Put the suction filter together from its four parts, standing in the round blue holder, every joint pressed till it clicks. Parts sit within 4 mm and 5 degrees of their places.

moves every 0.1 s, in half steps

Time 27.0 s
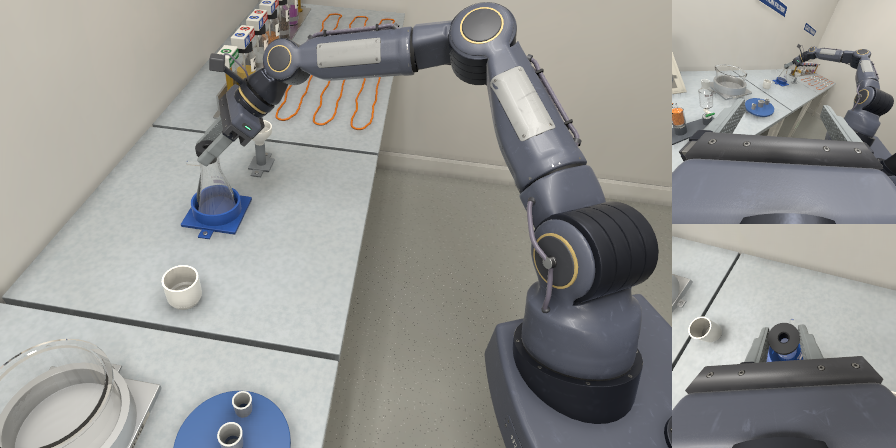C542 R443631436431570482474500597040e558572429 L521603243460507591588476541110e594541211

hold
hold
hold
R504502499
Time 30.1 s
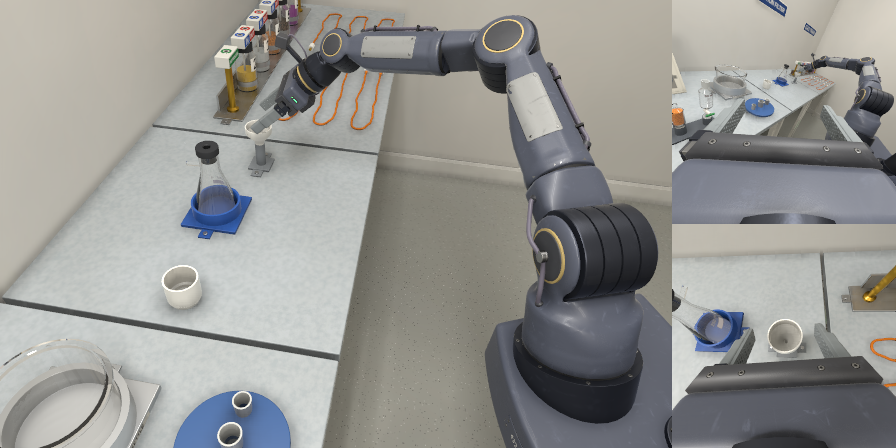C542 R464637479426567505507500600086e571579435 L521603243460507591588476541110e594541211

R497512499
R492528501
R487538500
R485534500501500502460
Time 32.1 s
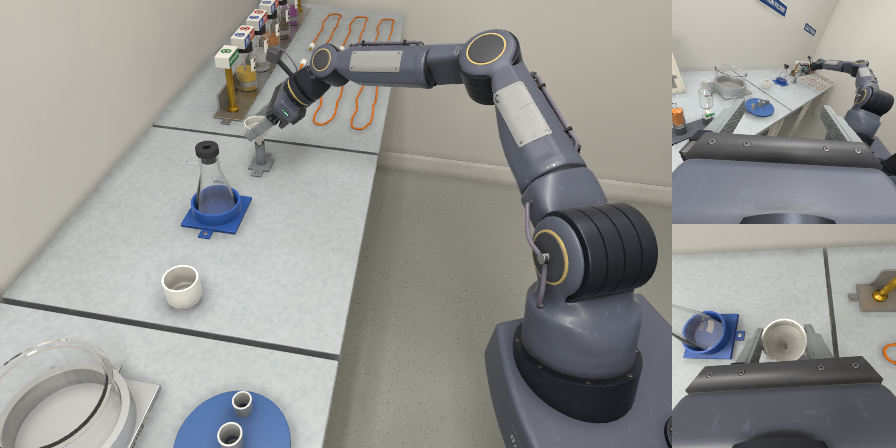C542 R459642480426567505507500600057e566584436 L521603243460507591588476541110e594541211

R501406496
R494400475500496500500
R484406450500492500500
R475424428500490500500
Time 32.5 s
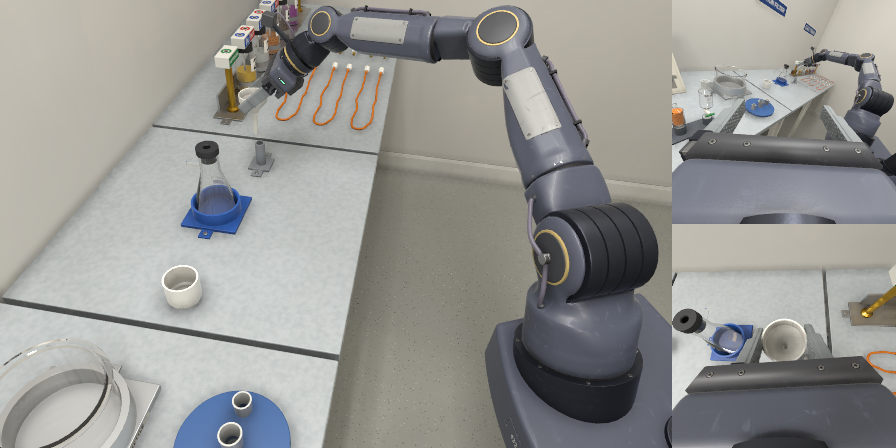C542 R457624475426567504505500600057e566573432 L521603243460507591588476541110e594541211

R469432416501488502500
R468438407500486500500
R469442409500486500500
R468440407500486500500
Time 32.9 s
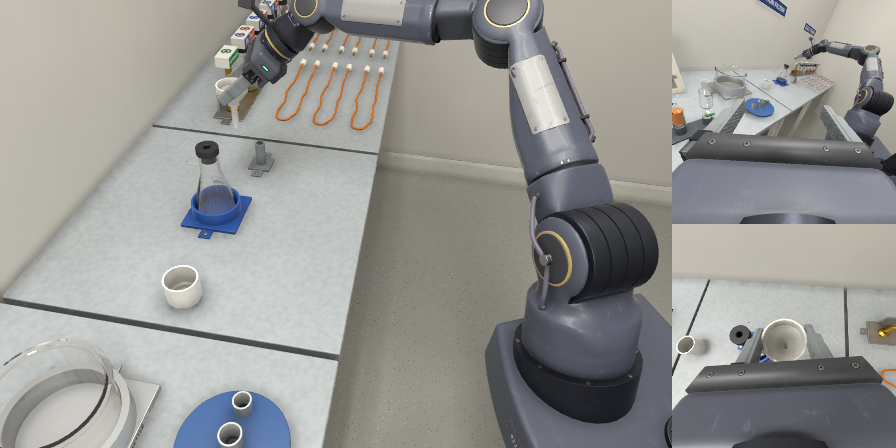C542 R450611458426567497496500600057e565564426 L521603243460507591588476541110e594541211

R468442407500486500500
R469450411498486501500
R472464421498488501500
R482494443501492502500
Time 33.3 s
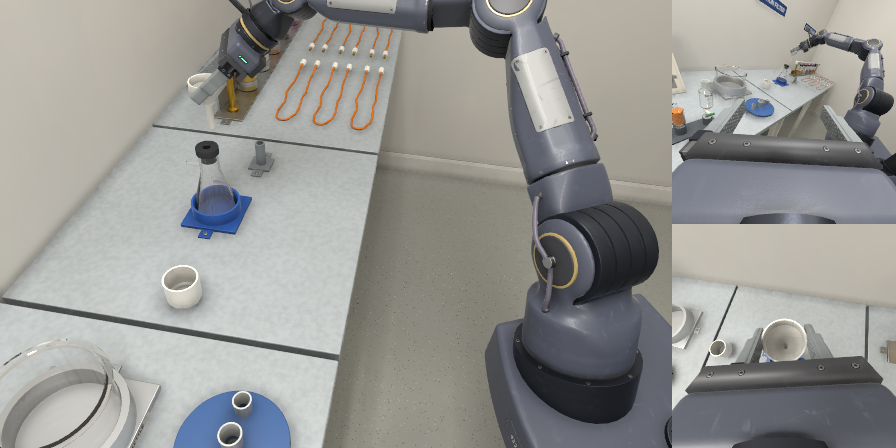C542 R443602440427567490487500599057e561559422 L521603243460507591588476541110e594541211

R490518468501494502500
R498522488
hold
hold
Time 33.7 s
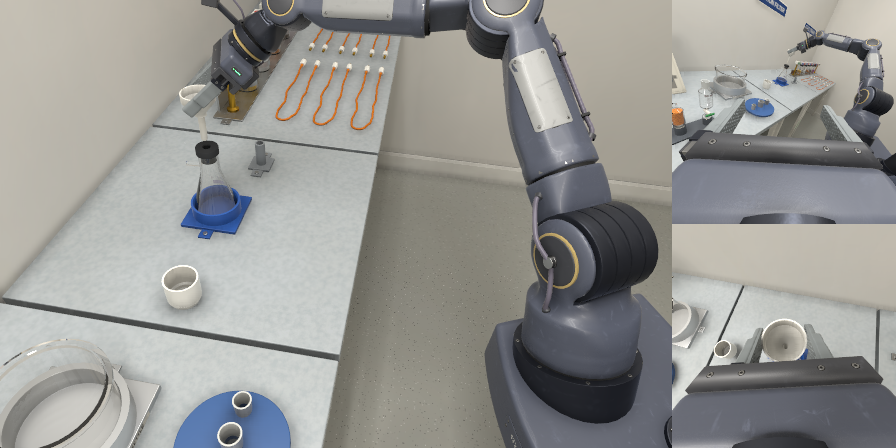C542 R442605436426567488484500599057e561559422 L521602243460507591588476541110e594541211

hold
R502510499499500498500
R504522499
R504526499
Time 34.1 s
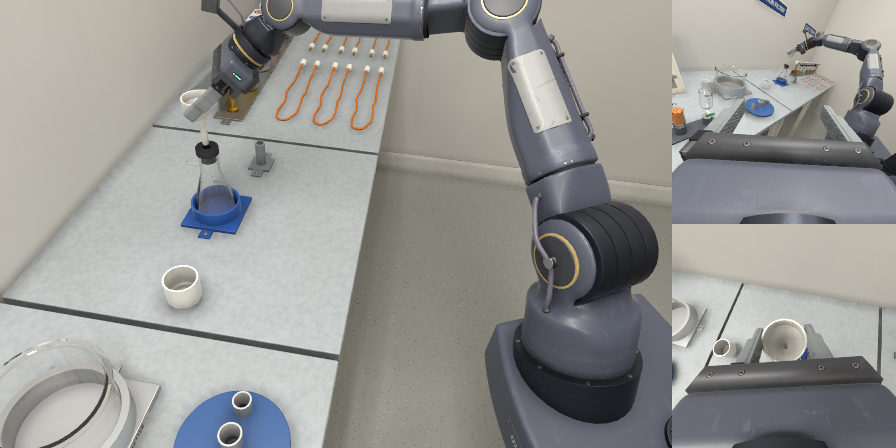C542 R442608436427567488484501599057e560560422 L521603243460507591588476541110e594541211

R504526501
R502534499
R502546499
R502550499
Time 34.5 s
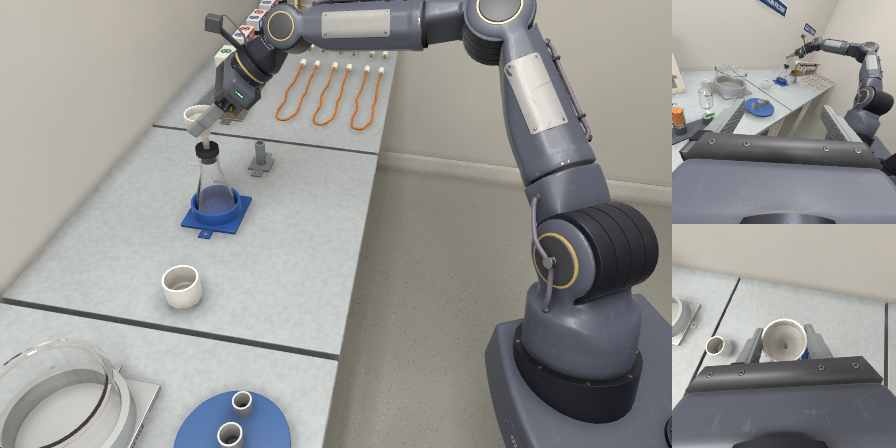C542 R442616436427567488484501599057e560563424 L521603243460507591588476541110e594541211

R504546499
R504534499
R504528499499500498500
R504528499499500496500
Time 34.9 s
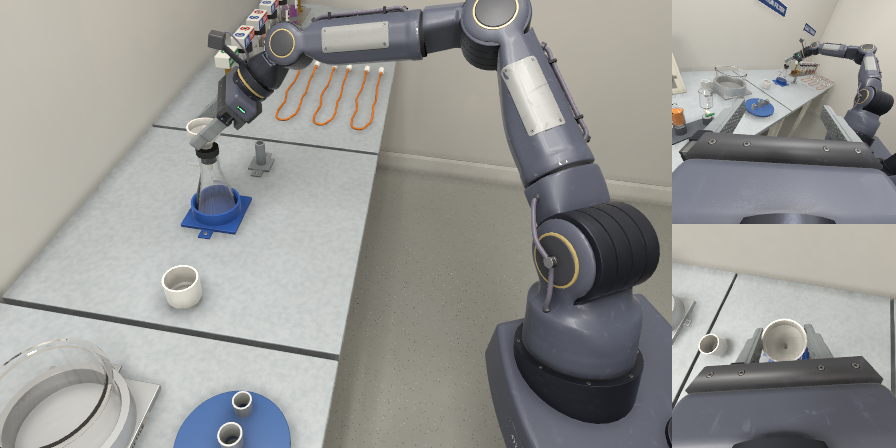C542 R442621436426567488485500599057e560565426 L522602243460507591588476541110e594541211

R504536499498500494500
R504538499
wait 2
R504524499
R504510499499500496500
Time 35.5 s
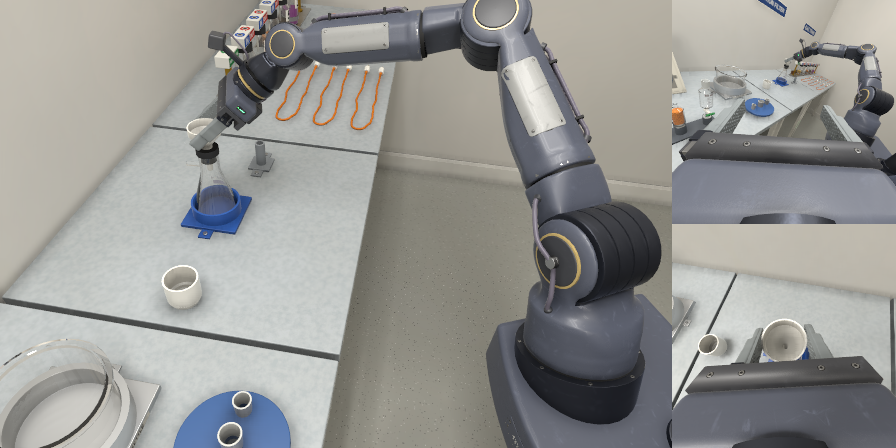C542 R442621436426567489485500599057e559566426 L522603243460507591588476541110e594541210

R504498499499500498500
R504486499
R502484499
hold
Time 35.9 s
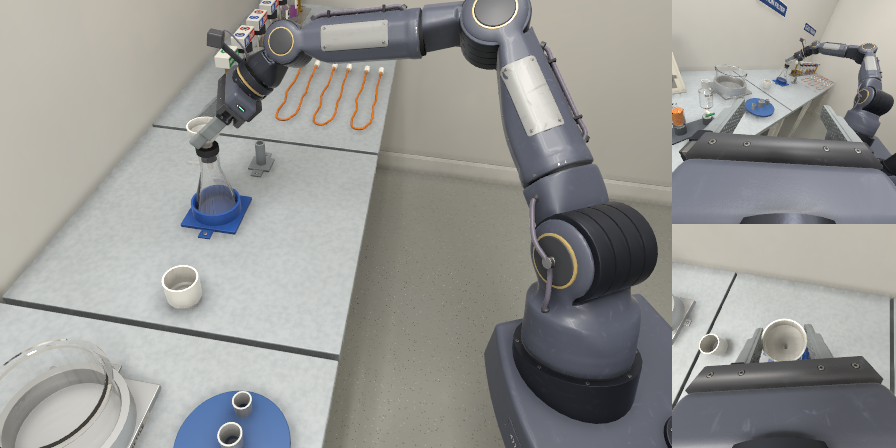C542 R442620436427568489485500599057e560565425 L521603243460507591588476541110e594541211

hold
hold
R503502497
R503508497500500500529
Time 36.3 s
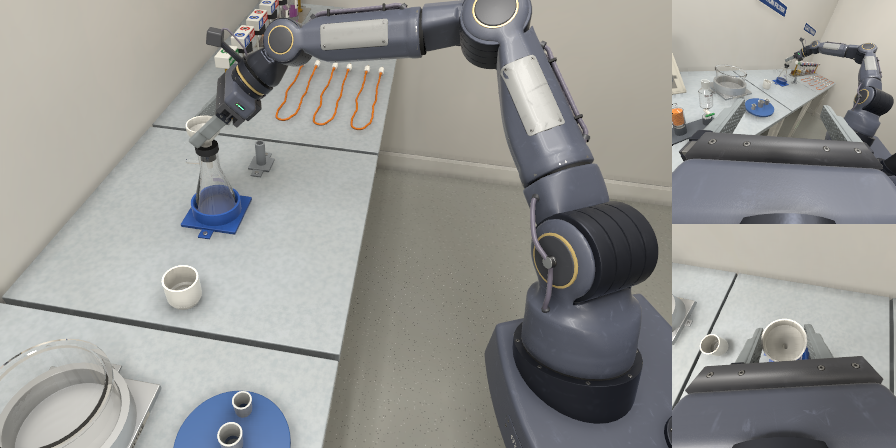C542 R442620436427567489485500599057e560564425 L521602243460507591588476541110e594541211

R504508499
hold
hold
hold
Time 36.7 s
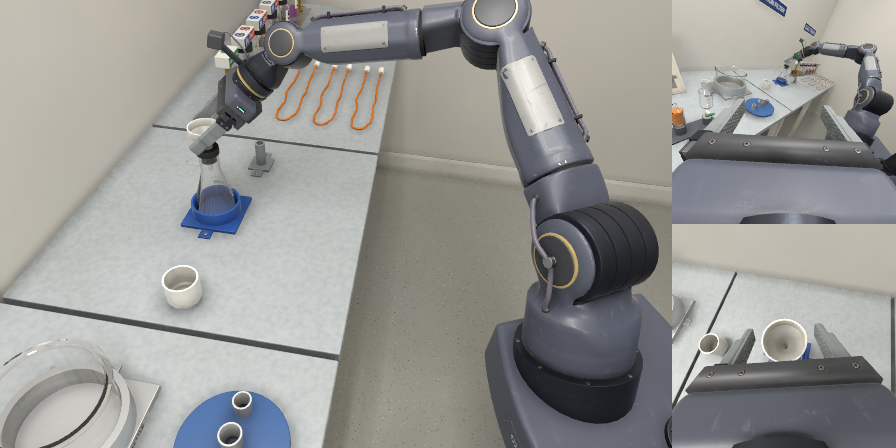C542 R442621436427568489485500599086e560565425 L521602243460507591588476541110e594541211

R502500499
hold
hold
hold
R508476499
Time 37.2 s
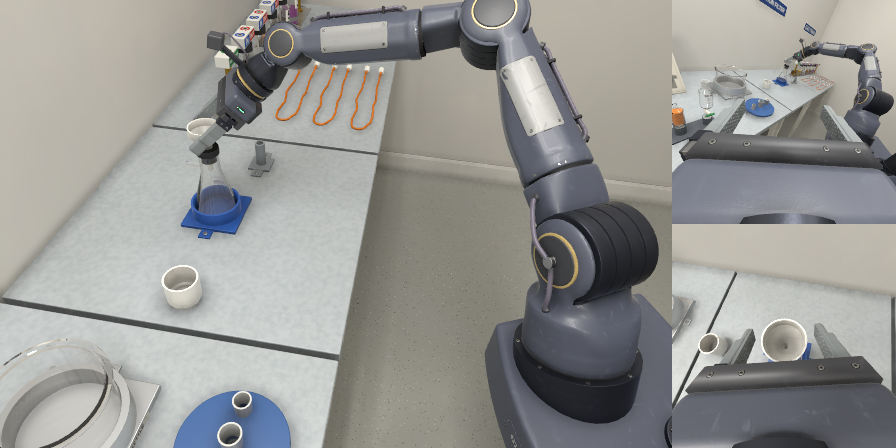C542 R442621436427568488485500599086e560565425 L521602243460507591588476541110e594541211

R515452495501498502500
R519434473501492502500
R518436444500482500500
R509458411500474500500
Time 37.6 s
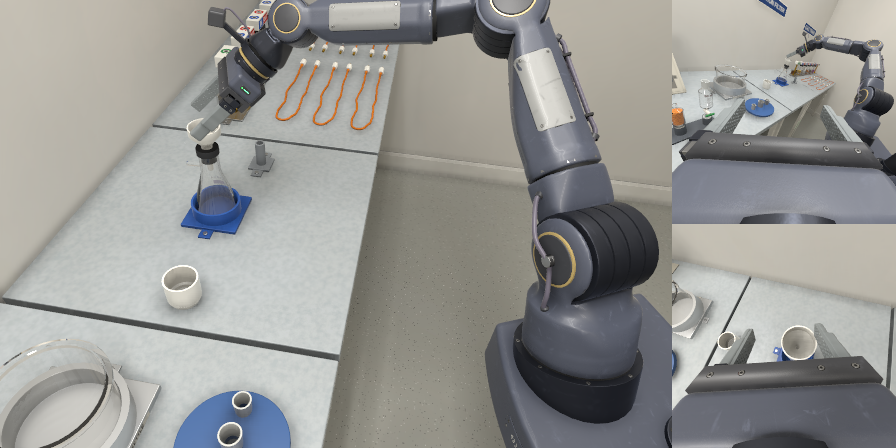C542 R445609428428567483477500597086e563560423 L521602243460507591588476541110e594541211

R501490392500470500500
R498526389500470500500
R498554402499472498500
R499572412500474500500
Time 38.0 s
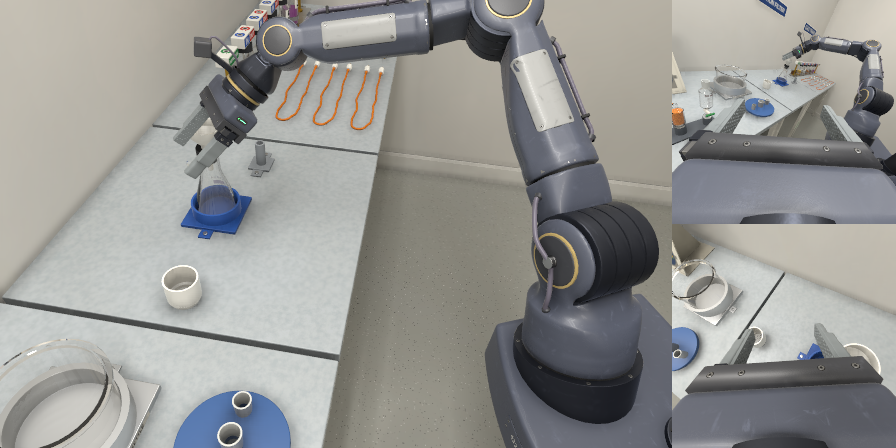C542 R444616407434568469458500591086e561561423 L521603243460507591588476541110e594541211

R498580421500476500500
R500586422500478500500
R500588427500480500500
R501590432500482500500
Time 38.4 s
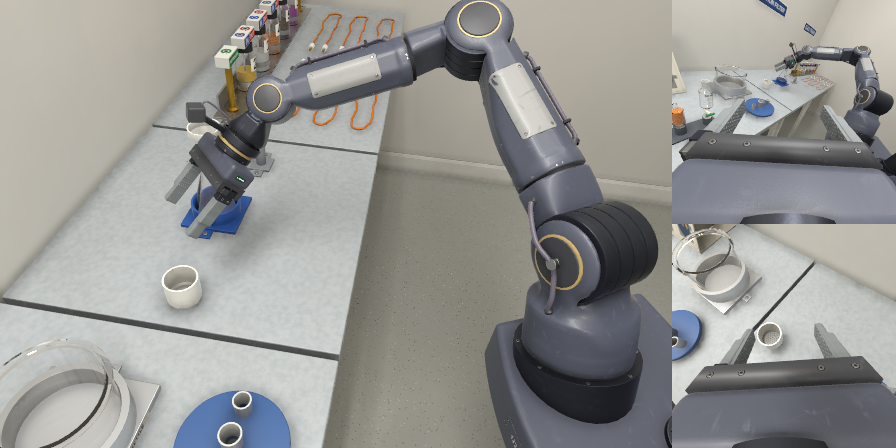C542 R443634392439568459444500583086e554570426 L521603243460507591588476541110e594541211

R501586437502482499500
R500574448502484499500
R502558460500488500500
R502530480
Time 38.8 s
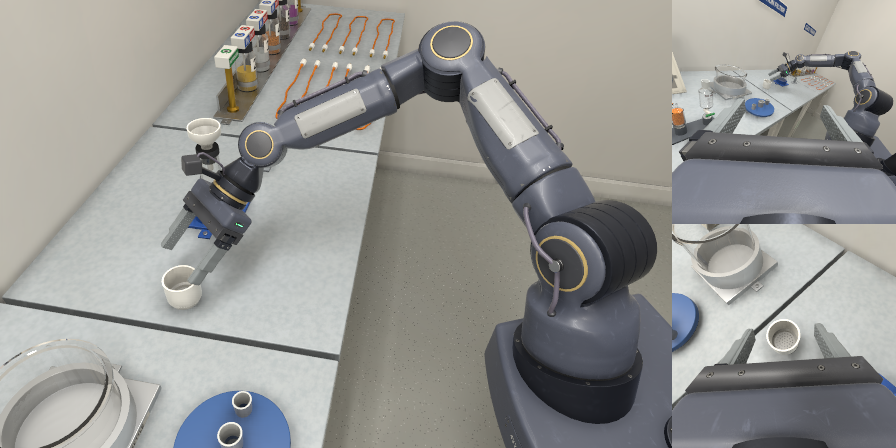C542 R443649382444568453436500577086e547579427 L521603243460507591588476541110e594541211

R504510492500498500500
R502498499
hold
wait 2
R497516497
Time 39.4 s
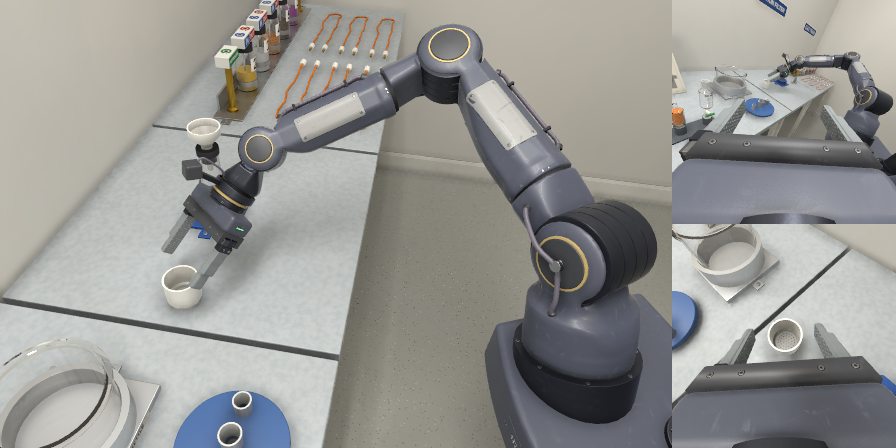C542 R443649382444568453436500577086e547580427 L521602243460507591588476541110e594541211

R494536494
R491550490
R488546489500500500460
R490536489500500500460
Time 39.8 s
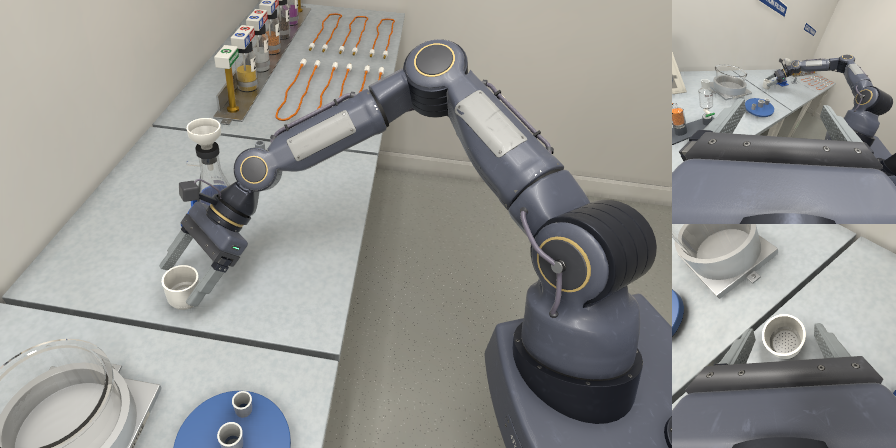C542 R441658380444568453436500577086e543586427 L521603243460507591588476541110e594541211

R490524489500500500460
R494510496
R499504496500500500460
R502498499500500500460
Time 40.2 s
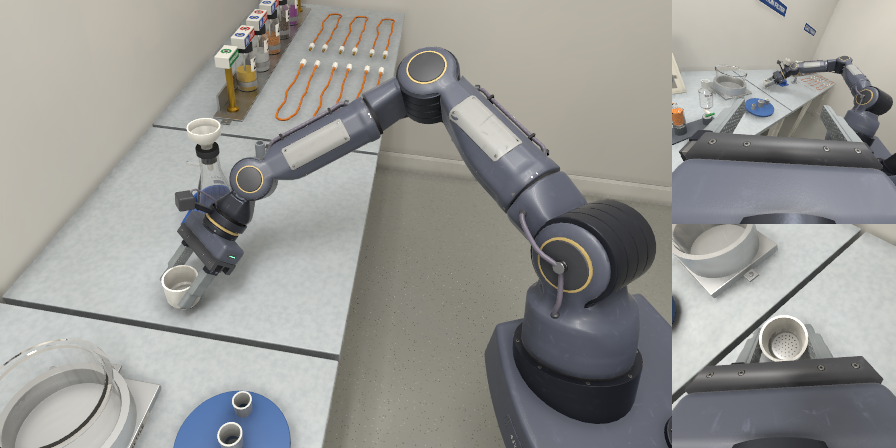C542 R439662379444568453436500577056e541588426 L521603243460507591588476541110e594541211

R502498499500500500490
R502498499500500500490
R502498499500500500490
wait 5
R502476499
R503452501
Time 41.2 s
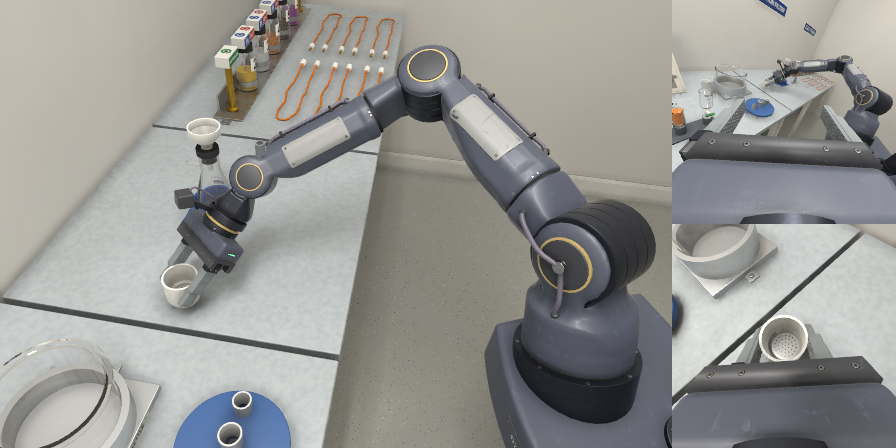C542 R439659379444568453436500577056e541588426 L521603243460507591588476541110e594541211

R502422508501502502500
R503404516501504502500
R502392527500506500500
R501394537500508500500
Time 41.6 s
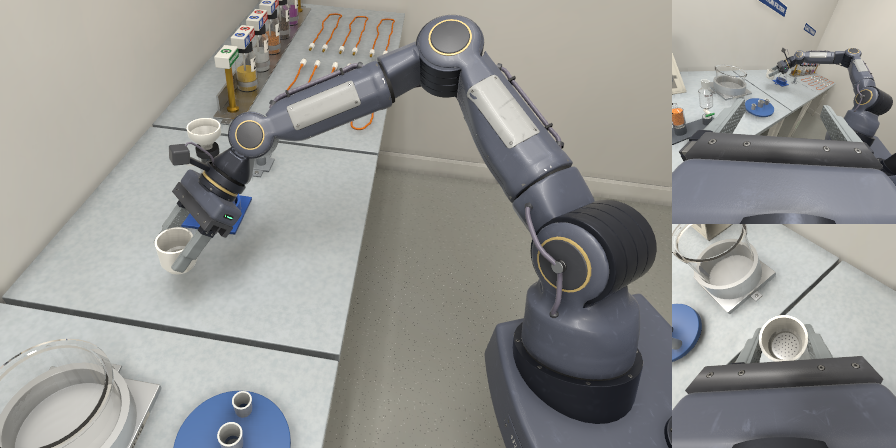C542 R440640383442568455438500579056e545576424 L521603243460507591588476541110e594541211

R502400552498512501500e535454497
R504408564498514501500e535462497
R505416574500518500500e534464495
R505422580500520500500
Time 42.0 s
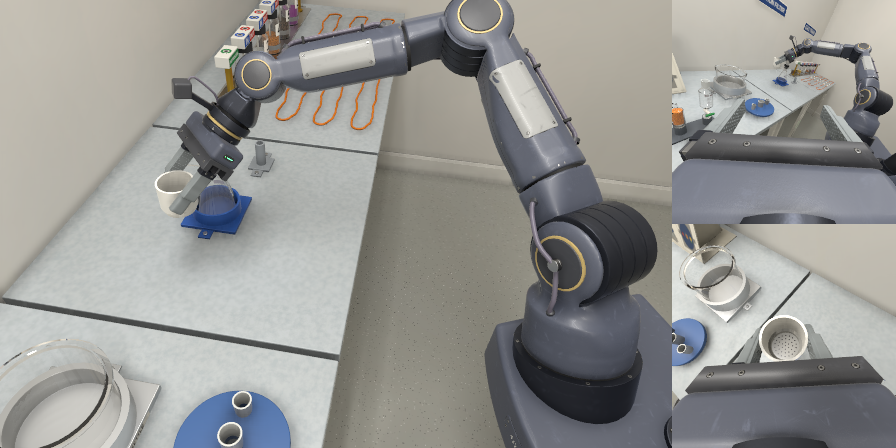C542 R440622396438568462448500585056e553567423 L521603243460507591588476541110e594541211

R505426587500520500500
R504430591500520500500
R505432593500522500500
R507432594501522502500
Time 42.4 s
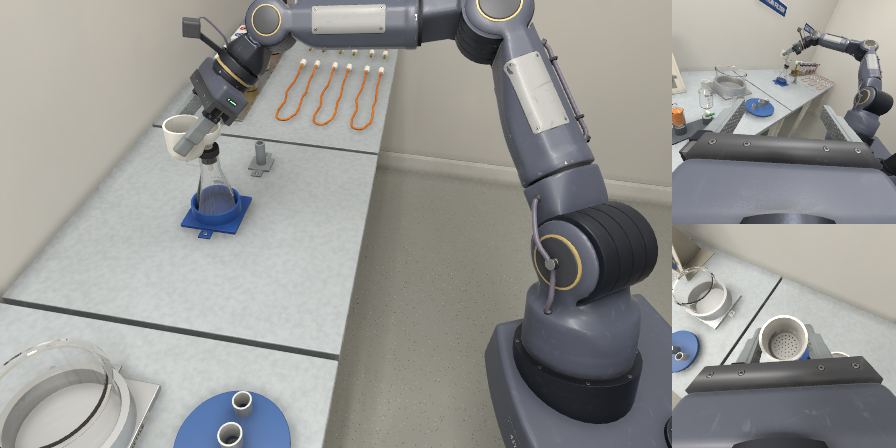C542 R441608415433568471461501592056e558561422 L521602243460507591588476541110e594541211

R507434594501522502500
R507442592500522500500
R506476578500518500500
R504512560502514499500
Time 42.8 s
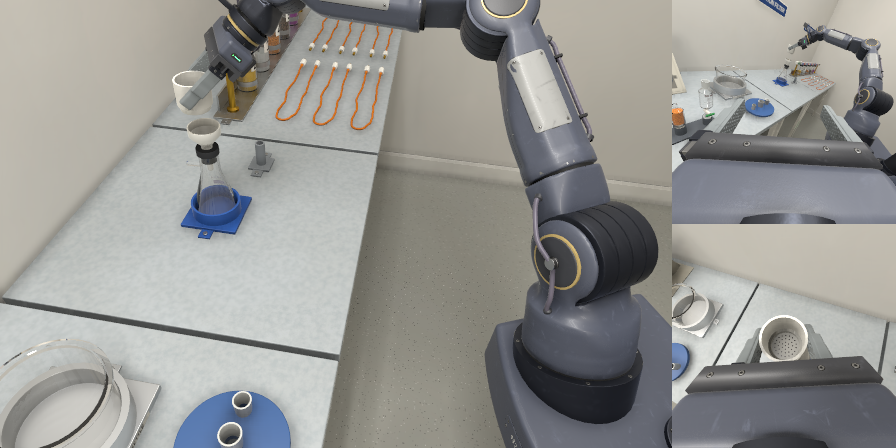C542 R442600432429568480473501596056e559560421 L521603243460507591588476541110e594541211

R503538537
R503542516500504500500
R503526503
hold
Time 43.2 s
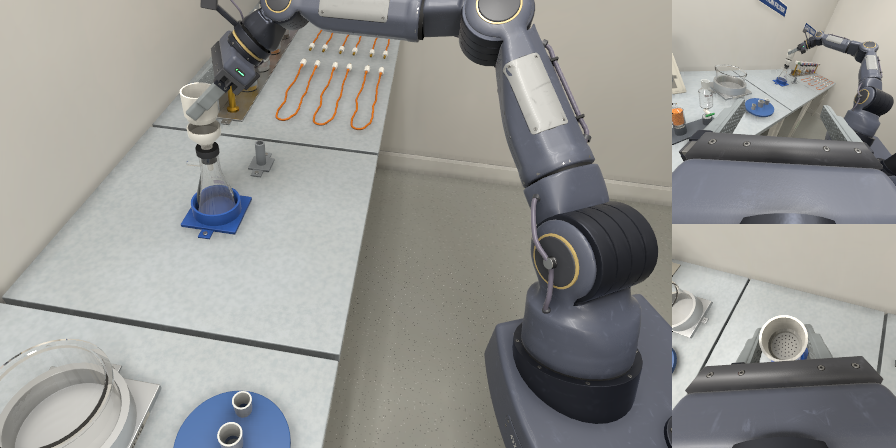C542 R442607436429568482476500597056e559563424 L521603243460507591588476541110e594541211

R501498497
hold
R502500499
R502510499
R504522499
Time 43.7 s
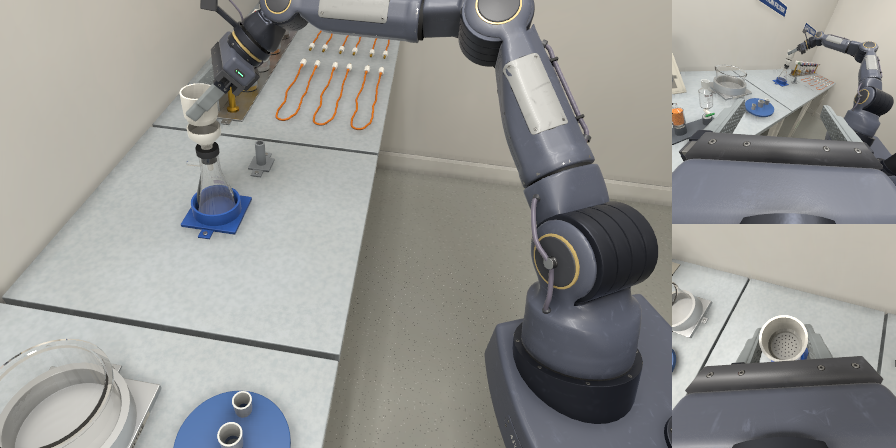C542 R442607435429568482476500597056e559563424 L521603243460507591588476541110e594541211

R504528499
R504524499
R502522499
R502524499501500497500
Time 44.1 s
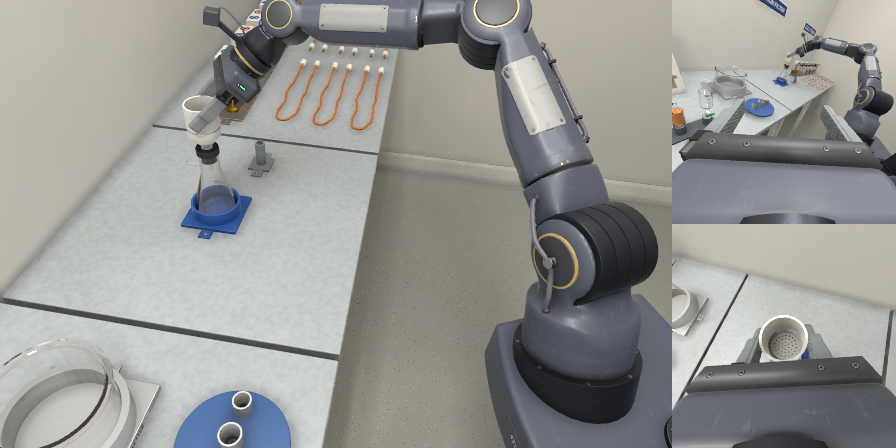C542 R442613435429568482476500597056e559565425 L521602243460507591588476541110e594541211

R504526499
R504536499499500496500
R504538499498500494500
hold
